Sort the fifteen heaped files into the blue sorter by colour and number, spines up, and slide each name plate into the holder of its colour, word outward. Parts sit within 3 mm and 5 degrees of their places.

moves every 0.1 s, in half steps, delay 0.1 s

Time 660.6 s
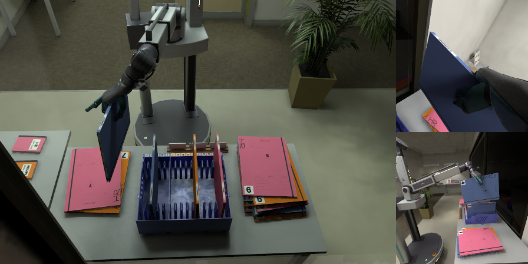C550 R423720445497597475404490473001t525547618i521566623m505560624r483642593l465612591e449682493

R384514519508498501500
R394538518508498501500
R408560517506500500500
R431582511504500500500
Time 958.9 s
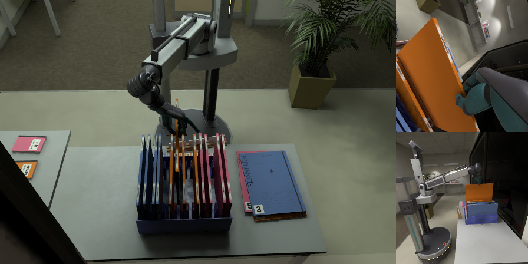C550 R484737435505590458596507526003t520546619i521566623m504562625r484628606l472576607e462693469

R498598502
R500582502
R500564500
R501550492
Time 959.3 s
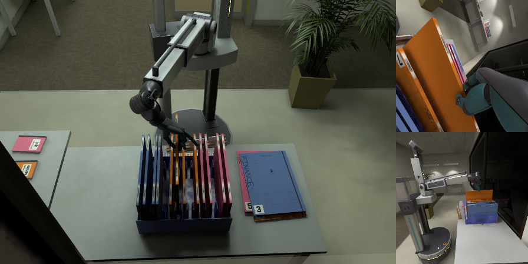C550 R484755435506590458596506526003t520546619i521566623m504562625r484628606l472576607e462709469

R502544484
R502546482
R501548486
R500556496
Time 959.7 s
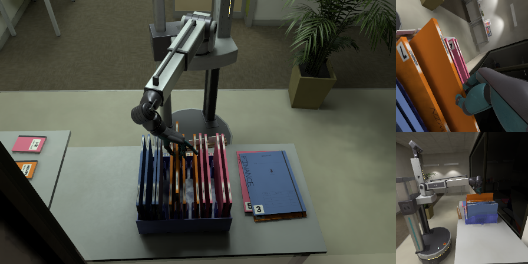C550 R484765432505590458596507526003t520546619i521566623m504562625r484628606l472576607e462718466

R500564504
R499562508
R499550506
R502534504
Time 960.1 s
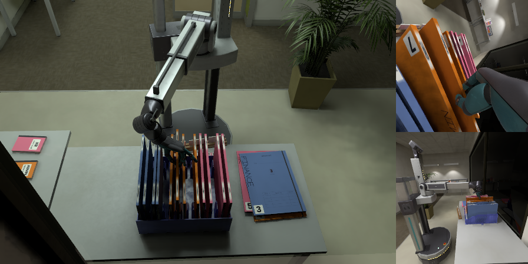C550 R484778433505590458596506526003t520546619i521566623m504562625r484628606l472576607e462729467

R500518502
R500506502
hold
R502498500
